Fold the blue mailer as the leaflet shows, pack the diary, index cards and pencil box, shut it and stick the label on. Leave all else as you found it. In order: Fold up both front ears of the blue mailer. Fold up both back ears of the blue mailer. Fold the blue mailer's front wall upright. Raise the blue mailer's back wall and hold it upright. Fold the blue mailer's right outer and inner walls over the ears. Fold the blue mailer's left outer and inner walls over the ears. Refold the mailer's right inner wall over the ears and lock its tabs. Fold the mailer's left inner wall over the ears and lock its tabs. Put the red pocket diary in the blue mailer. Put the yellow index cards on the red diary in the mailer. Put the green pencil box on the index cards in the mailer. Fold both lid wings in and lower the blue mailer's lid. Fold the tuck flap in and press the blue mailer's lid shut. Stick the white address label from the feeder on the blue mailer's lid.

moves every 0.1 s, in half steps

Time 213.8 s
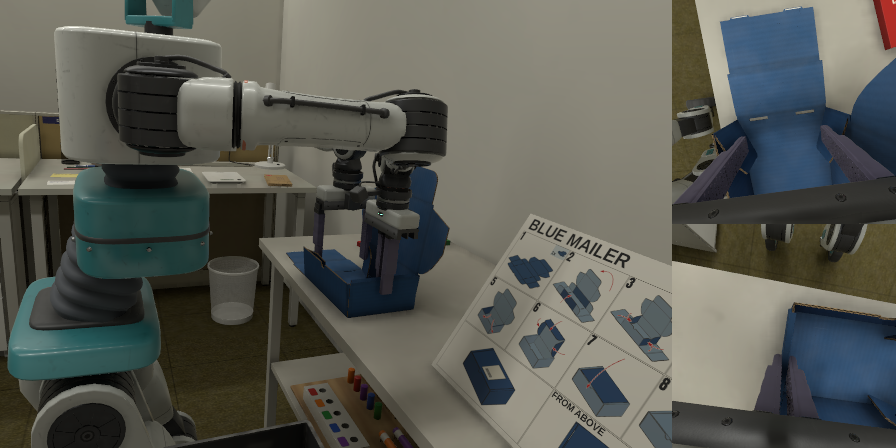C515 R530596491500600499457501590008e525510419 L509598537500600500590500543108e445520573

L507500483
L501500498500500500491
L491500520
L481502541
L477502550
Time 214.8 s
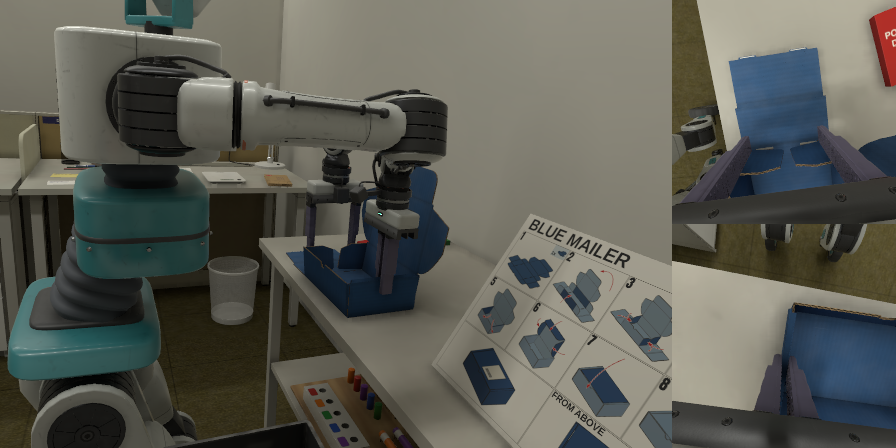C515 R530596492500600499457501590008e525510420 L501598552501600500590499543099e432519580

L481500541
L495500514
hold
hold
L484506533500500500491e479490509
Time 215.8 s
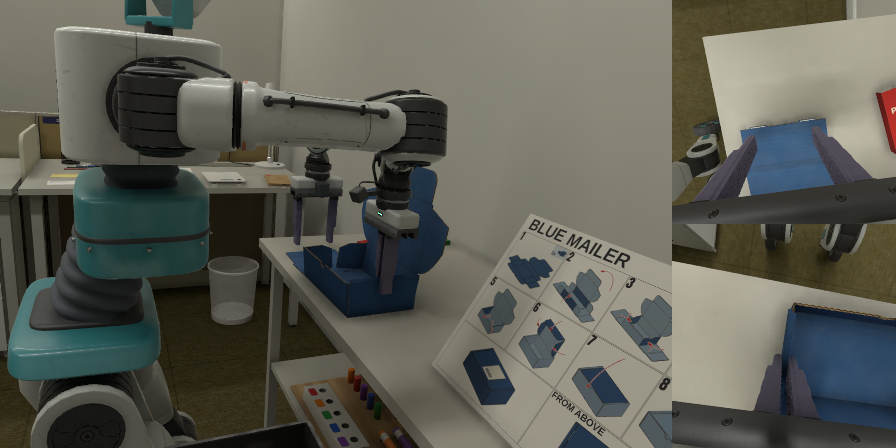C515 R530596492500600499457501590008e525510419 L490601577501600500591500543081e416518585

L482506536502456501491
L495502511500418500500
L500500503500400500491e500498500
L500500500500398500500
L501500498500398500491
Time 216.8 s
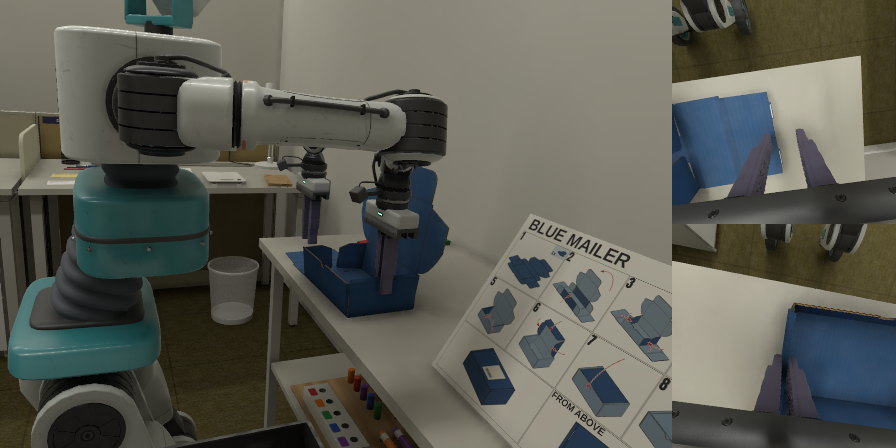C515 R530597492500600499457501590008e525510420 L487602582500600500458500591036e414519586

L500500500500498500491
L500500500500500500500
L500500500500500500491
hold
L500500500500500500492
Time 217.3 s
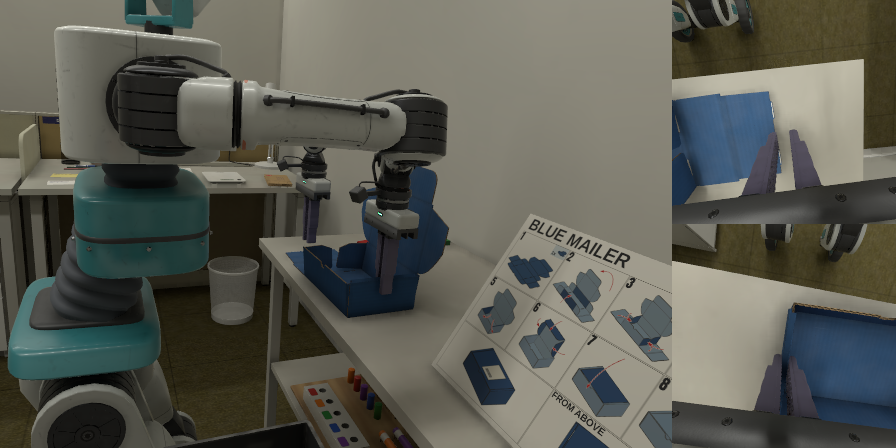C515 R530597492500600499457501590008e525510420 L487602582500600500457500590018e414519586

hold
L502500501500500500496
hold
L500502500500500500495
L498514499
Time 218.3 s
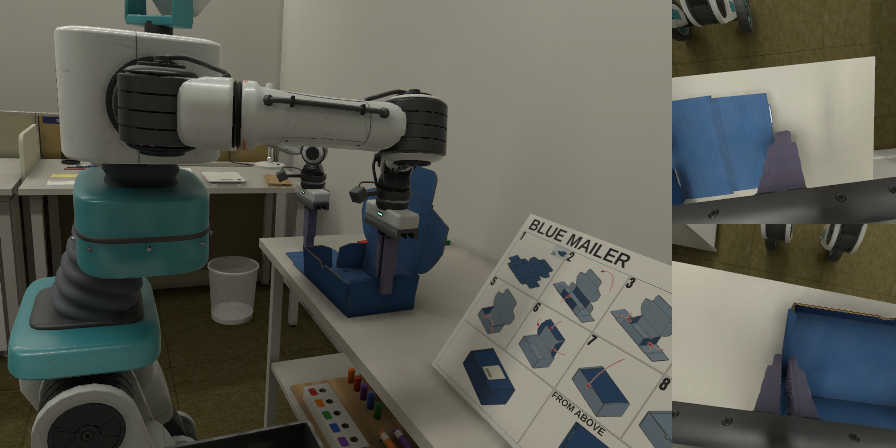C515 R530597492500600499457501590008e525510420 L487609581500600500457500590000e415521585

L506488485
L505472489
L506460487
L510456483
L512456476
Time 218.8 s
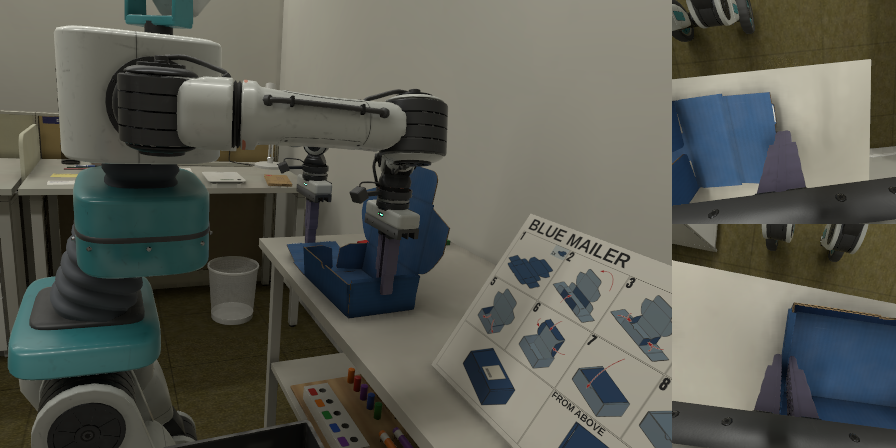C515 R530597491501600499457501590008e525510419 L488601579499600501456499590000e415519585

L514460470e512480501
L503488492e502490501
L490526525e484508501
L484552533e487512501
L491558520e498514499
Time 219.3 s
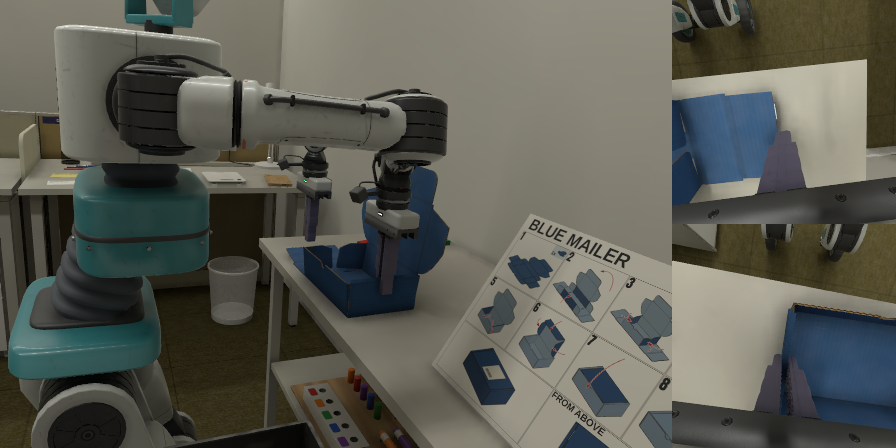C515 R530597492500600499457501590008e525510419 L487602581500600500457500590000e415519586

L499542504e502518497
L503516492e504510498
L505484489
L508460486
L512444476
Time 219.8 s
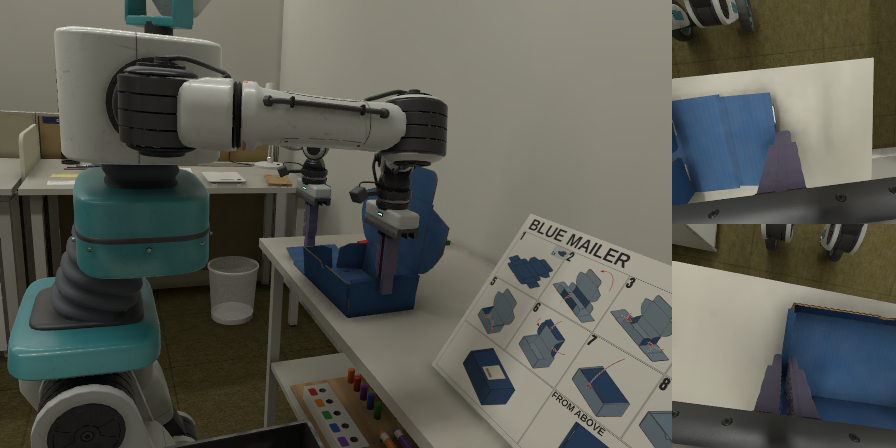C515 R530597491500600499457501590008e525510419 L488604580500600501456499590000e415520585

L516434467
L522430452
L529428438
L534438428
L536452425498500499540e548484487
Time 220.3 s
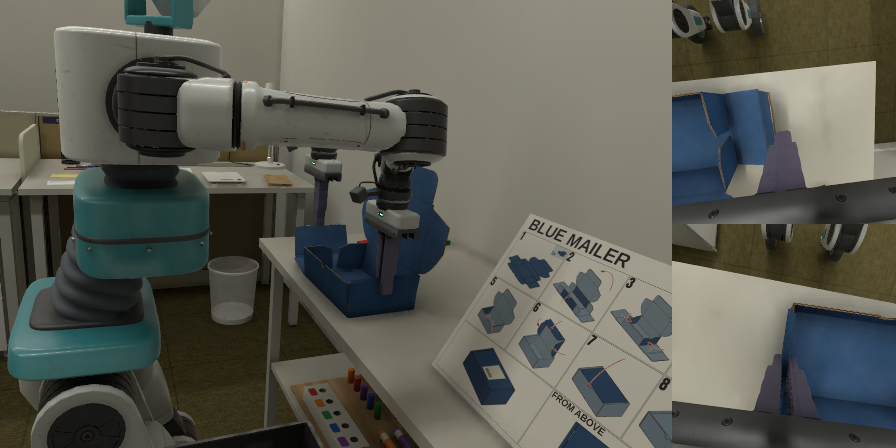C515 R530597491501600499457501590008e525510419 L493587569500600501457499590000e422515584

L528466439498500499540e540484489
L518478461500500500540
L514488473499500502540
L512496476497500500540
L512502476498500499540
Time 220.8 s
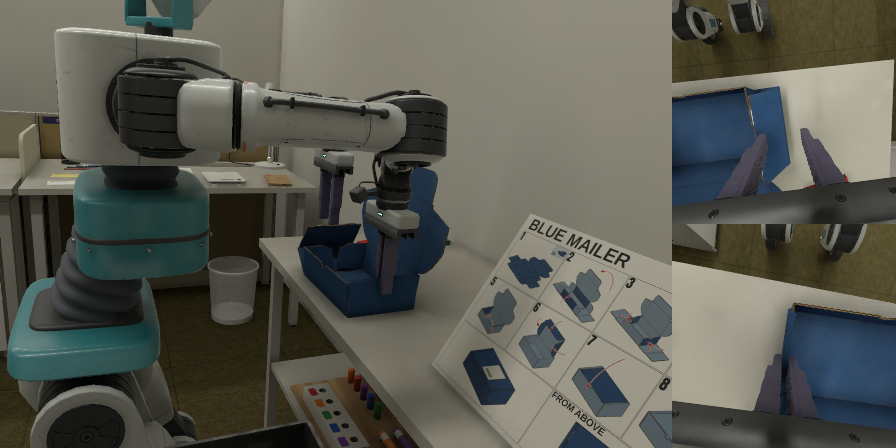C515 R530597491500600499457501591008e525510419 L500580555499600500457500590060e430513582

L513506475500500500518
L514516473491500496500
L512530472476500488497
L513536475467500484500
L512534476467500484500
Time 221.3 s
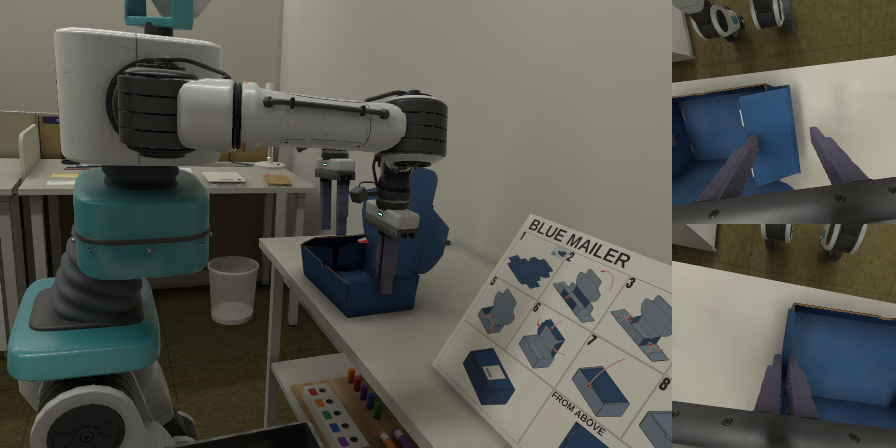C515 R530597492500600499457501590008e525510419 L503585548507599485457517589076e427517582

L511528478475500487496
L509520480484500491490
L513514475
L514508470502500501500
L512504472505500503500
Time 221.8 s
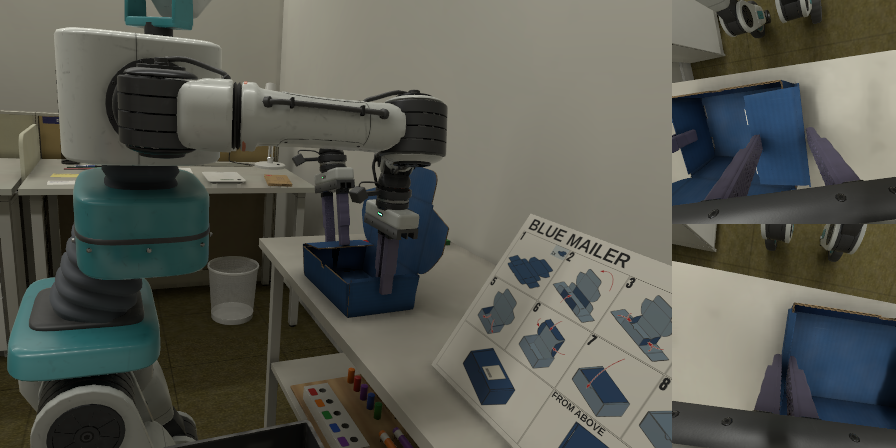C515 R530597492500600499457501590008e525510419 L506590541513595473459531586066e426522582

L509500480503500502494e519492494
L506504487511500505500
L502508497522500511500
L500508500520500509500
L500504500511500505500
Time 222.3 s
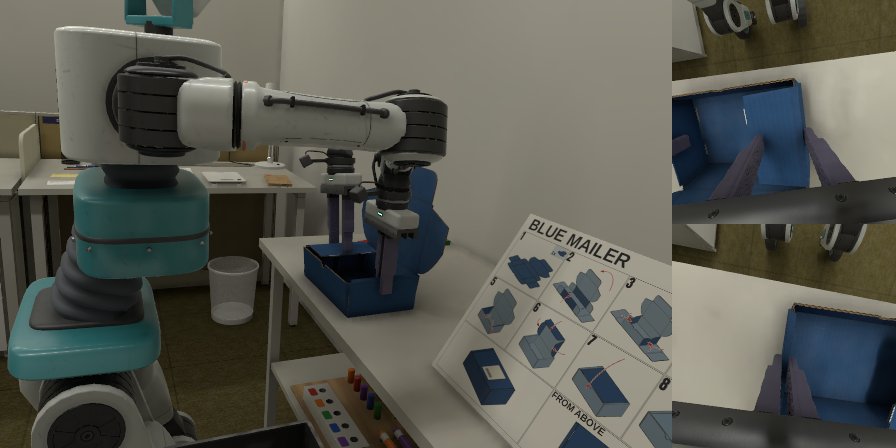C515 R530597492500600500457501590008e525510420 L508591538507599485457517589061e434520579

hold
hold
L499508504513500506494
L497514508525500513492
L497524508520502509500
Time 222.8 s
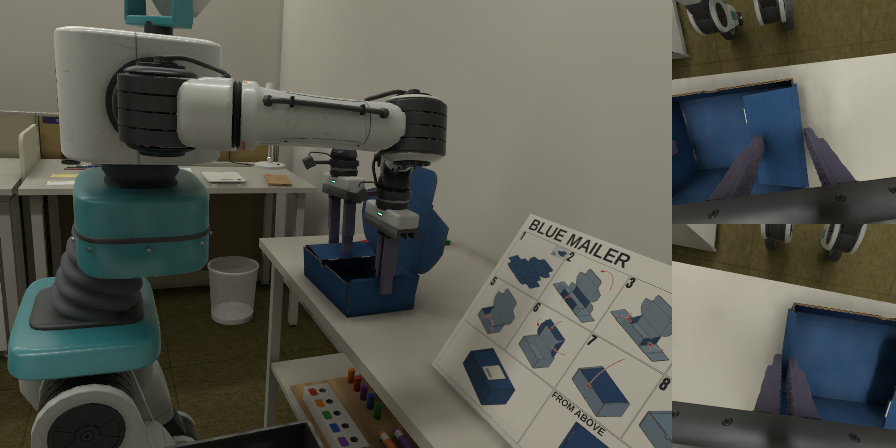C515 R530597492500600500457501590008e525510420 L507592539502600496457505590061e440519576

L497534508509502504500
L499540504503500502500
L499540502
L500538500
L499536502500500500486
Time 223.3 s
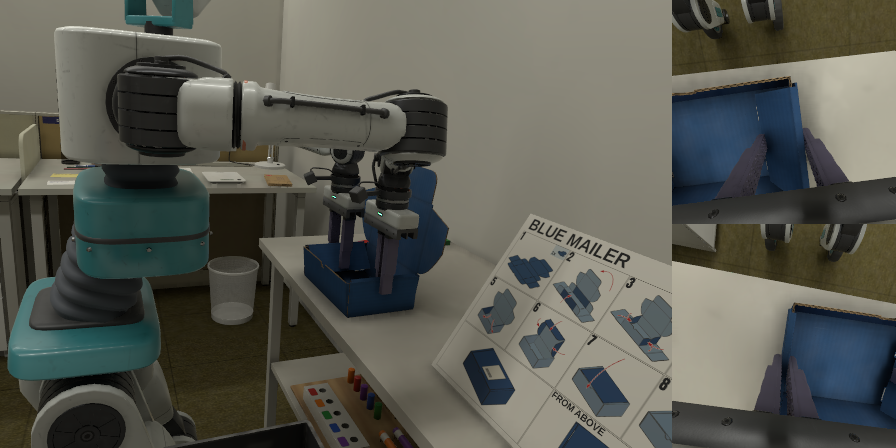C515 R530597492500600500457501590008e525510420 L507602540500600500457500590053e442523574

L497522508
L497510505500500500486
L495506511
L497502508498500499490
L495502511498500499490
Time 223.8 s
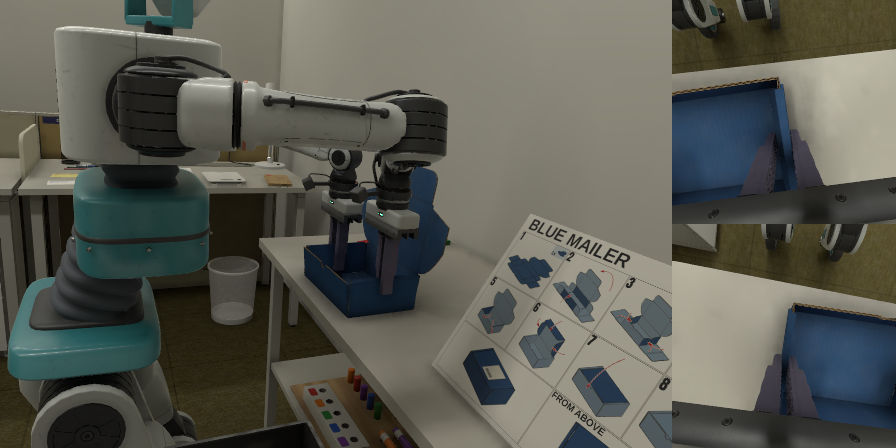C515 R530597491500600499457501590008e525510419 L506604542500600500457500590020e440524575

L496502509500500500490
L496502509500500500491
L496502509502500501491
L497502508502500501492
L498502506503498502493
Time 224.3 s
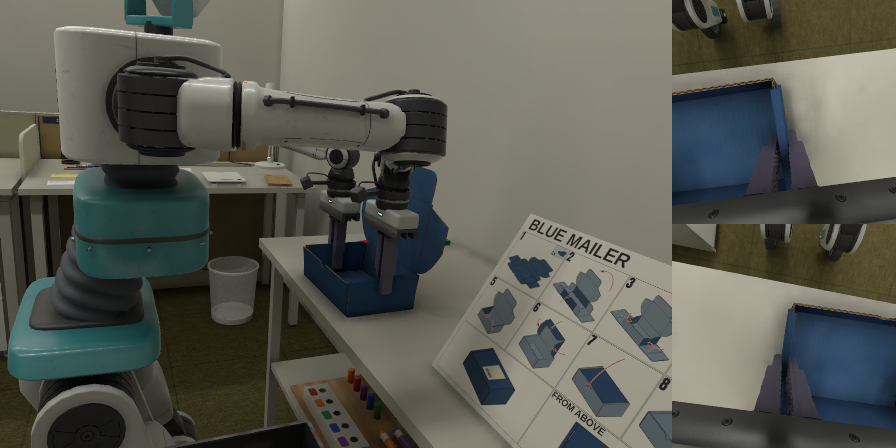C515 R530597492500600500457501590008e525510420 L505604543500600499458501591012e438524576

L499502504503498502494
L499502502502500501495
L499502502502500501495
L499502502502500501495
hold
L499508502
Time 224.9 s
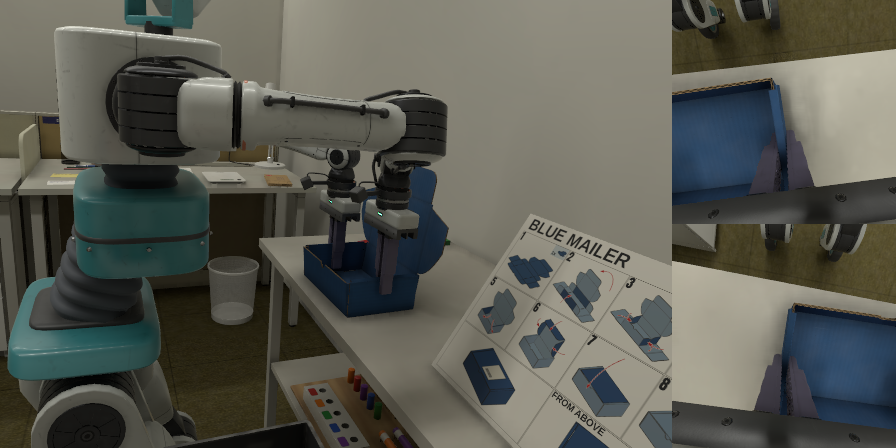C515 R530597492500600500457501590008e525510420 L505604544500600500457500590009e439524576

L499516502e500498500
L499522502
L499530502
L499538502
L499544502
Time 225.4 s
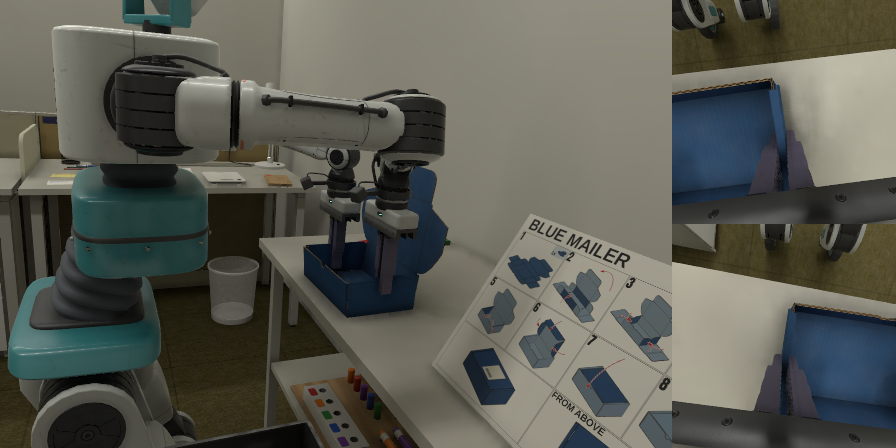C515 R530597492500600500458500591008e525510420 L505605544500600500458500591009e439523576

R503502500 L499544502
R502502501 L497536500499498502500
L497524500
L497514500499498502517
L497512500
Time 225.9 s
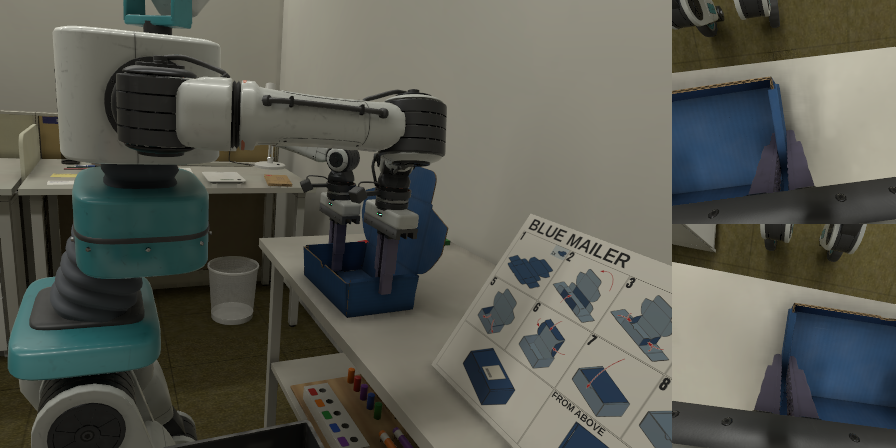C515 R530597492500600500458501591008e525510420 L506606544501600500458500591009e439524576

hold
hold
L500504500
hold
L500492500
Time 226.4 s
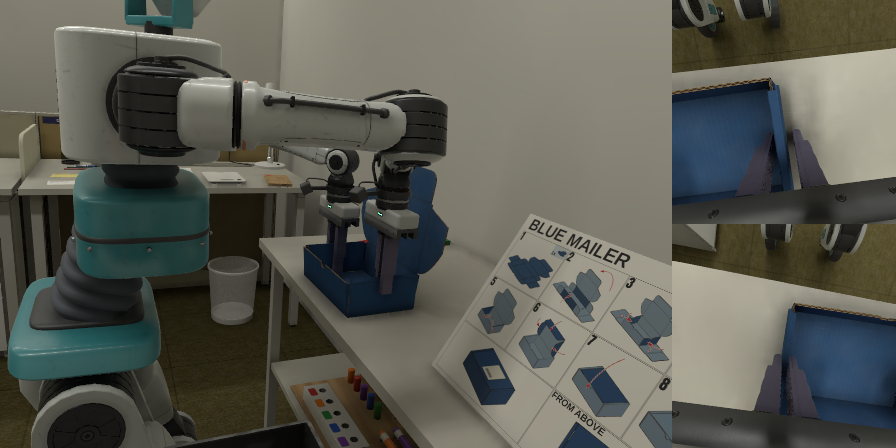C515 R530597492500600500457501590008e525510420 L505607544500600500457500590026e439524576

L500454500
L500414503
L500406503
L498422503502500501500
L496454509509500504500e511468498
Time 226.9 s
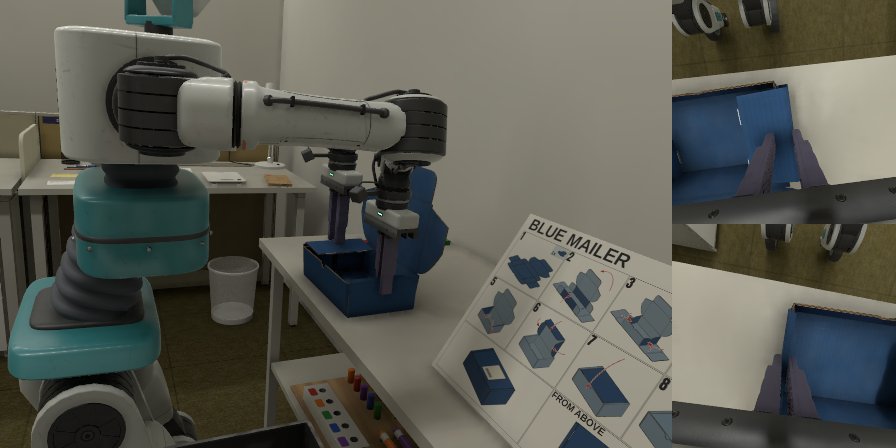C515 R530597492500600499457501590008e525510420 L505587545500600501457499590026e438517578

L495486511516500509500e523482489
L495500514519500511500e529490484
L495504514520500509500
L496514509514500505500
L497524505
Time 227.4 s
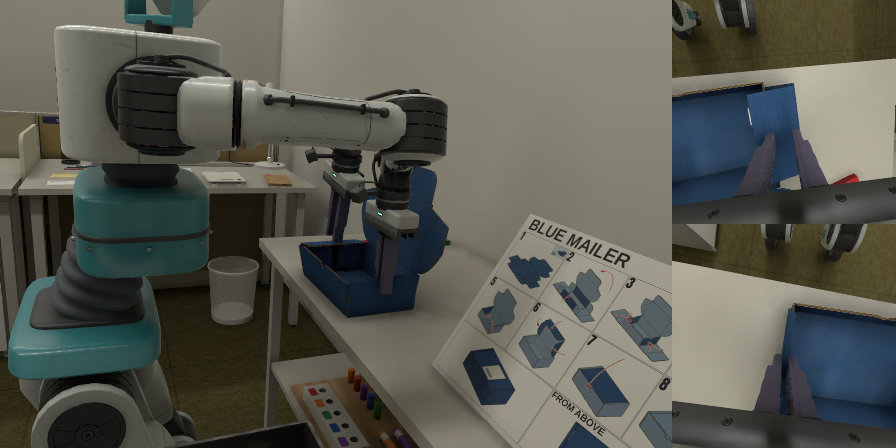C515 R530597492500600500457501590008e525510420 L504588548493598516457483589026e444514574

L498526503
L497532505
L497536508500500503500
L496540509
hold
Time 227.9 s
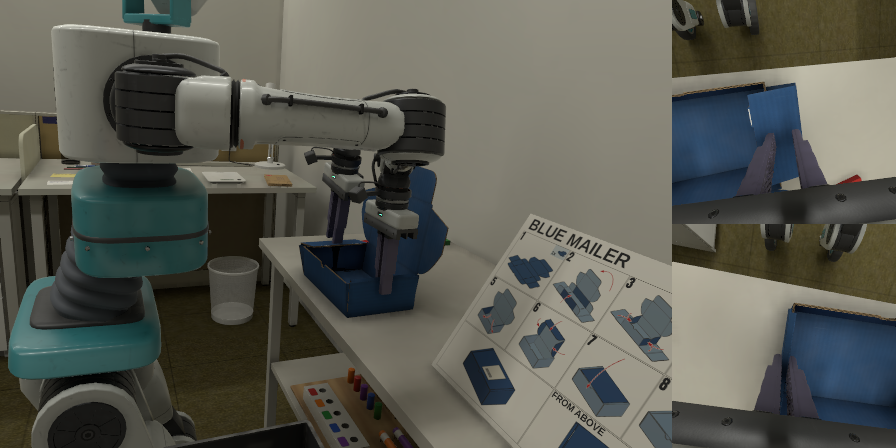C515 R530597492500600500458501591008e525510420 L504589547494599514458484589025e443515575

hold
hold
L495506511505500503540
L495472511505500503540
L497442505503500502540
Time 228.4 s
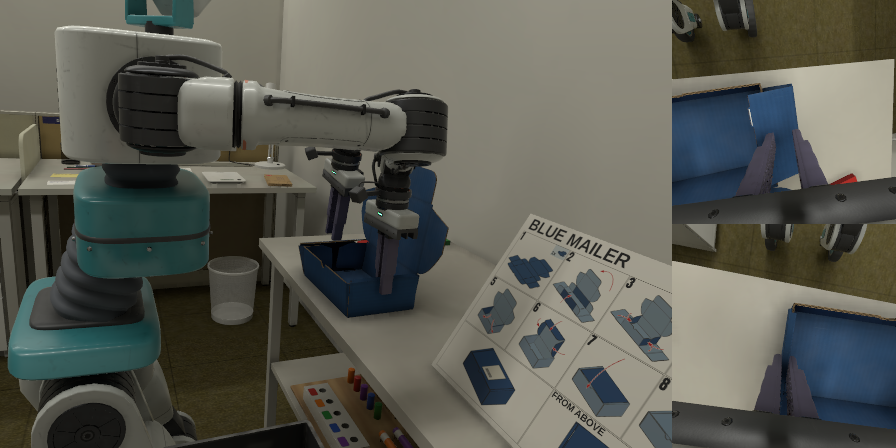C515 R530597492500600499457501590008e525510419 L503585549493599515458483589026e443514575

L500428500500500500540
L497462508489500495540
L494504515476500488540
L493524517472500488540
L496528509472500488500e443516526
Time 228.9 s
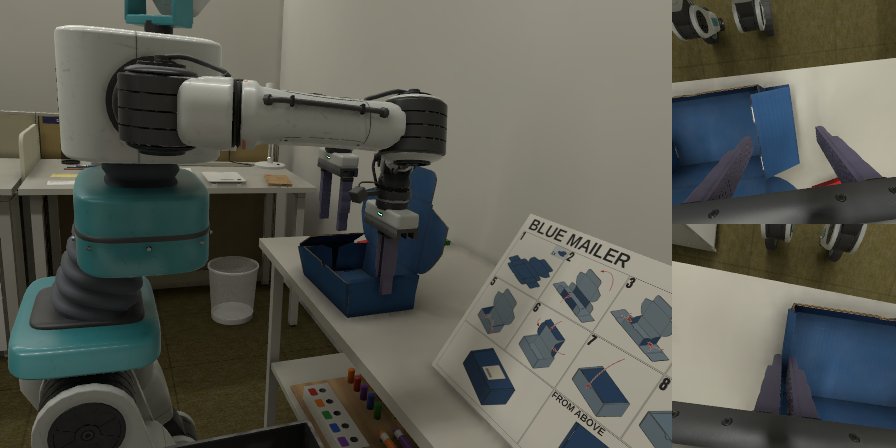C515 R530597492500600500457501590008e525510420 L502581551500600498457502590103e434513580

L500532500470500486500
L502534494470500486500
L505534489472500485500
L509532484473500486500
L510530483472500488500
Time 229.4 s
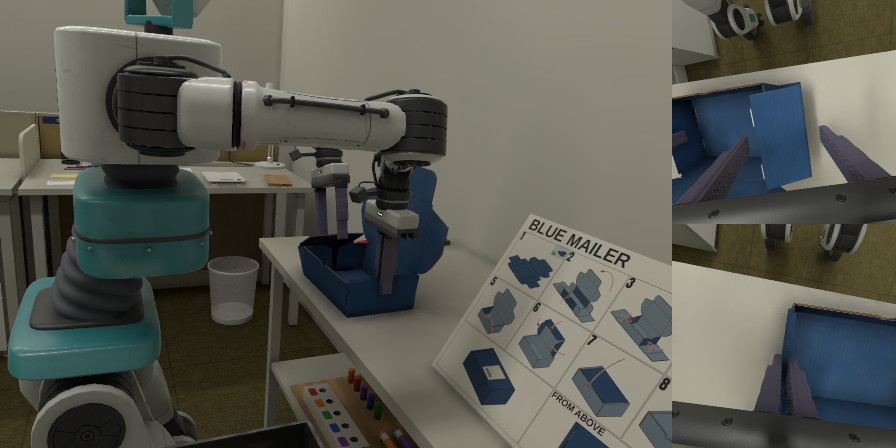C515 R530597492500600500457501590008e525510419 L503589548513595471460532586104e422519584

L509528484472500488500
L506518492484498491500
L501506498
L500498500500500500500
L500500500
